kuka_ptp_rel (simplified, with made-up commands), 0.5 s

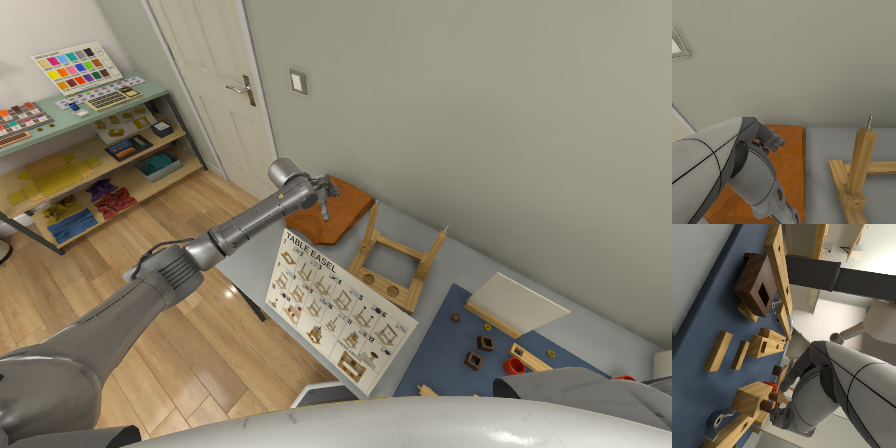R joints -24 70 -90 57 46 96 -81, 33 -618 84, 90 1 -44, -1 100 0, 14, tips 15 29 134, 17 71 135, 7 47 80, -11 44 71. L joints 46 19 -52 82 41 -57 50, 692 -57 214, -19 -36 -91, -95 30 8, 104, tips 9 10 133, 25 -112 135, 6 -113 135, -11 -113 131. Torso joints 883. Base. Camera 128 -12 825, 62 -6 -78, -11 -99 0

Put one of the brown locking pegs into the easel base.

R: PTP_REL {A1 2.25, A2 -0.06, A3 -1.15, A4 0.20, A5 0.86, A6 -1.09, A7 0.73}
L: PTP_REL {A1 0.09, A2 0.02, A3 0.03, A4 0.07, A5 0.06, A6 -0.13, A7 0.05}
SET_torso({t1 -1.4})
